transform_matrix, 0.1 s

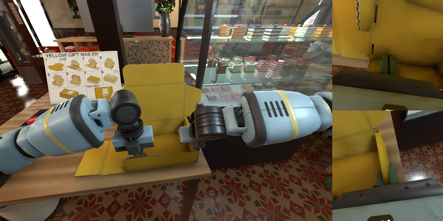R 586 -131 31, 54 2 -84, 6 -100 1, 9. L 520 55 28, 1 -7 -100, 3 -100 7, 3. Base. Camera 242 -9 407, 83 -7 -56, -9 -100 0
right matrix: 0.837 0.055 0.544 0.586 0.051 -0.998 0.023 -0.131 0.544 0.009 -0.839 0.031; gripper: 0.009
left matrix: 0.999 0.034 0.007 0.520 0.035 -0.997 -0.069 0.055 0.004 0.069 -0.998 0.028; gripper: 0.003
base: 0.000 0.000 0.000

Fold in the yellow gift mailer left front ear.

right matrix: 0.824 0.063 0.562 0.587 0.084 -0.996 -0.011 -0.132 0.560 0.056 -0.827 0.004
left matrix: 0.998 0.048 0.027 0.537 0.054 -0.964 -0.260 0.097 0.014 0.261 -0.965 0.037; gripper: 0.007
